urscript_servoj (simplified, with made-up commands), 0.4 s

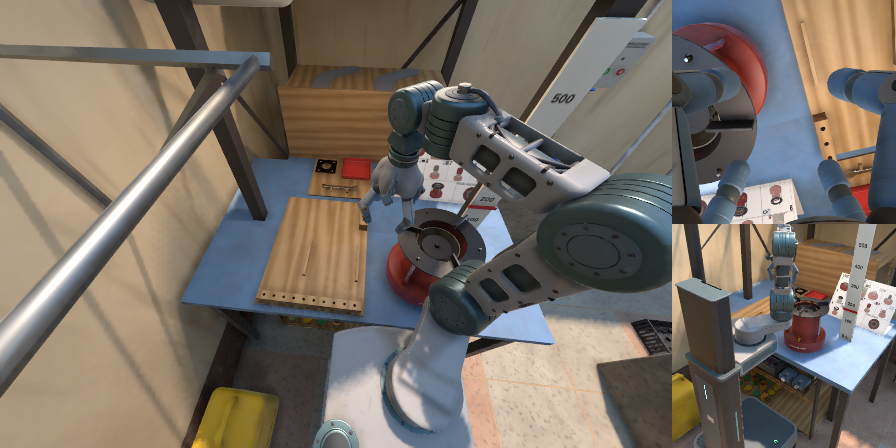R joints 25 -64 -15 112 1 84 9, 411 86 345, 0 0 -100, 88 47 0, 95, tips 0 -57 157, 57 0 157, 0 57 157, -57 0 157. Torso joints 589. Base. Head 7 53. Camera 14 172 793, 60 7 -79, 12 -99 0
servoj([0.4391, -1.1114, -0.2639, 1.9483, 0.0224, 1.4593, 0.1556])
rq_move(105)
set_thumb([0.000, -0.057, 0.157])
set_index([0.057, 0.000, 0.157])
set_middle([0.000, 0.057, 0.157])
set_ring([-0.057, 0.000, 0.157])
set_torso([0.589])
set_base([0.000, 0.000, 0.0000])
set_head([0.1211, 0.9187])

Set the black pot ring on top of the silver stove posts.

halt
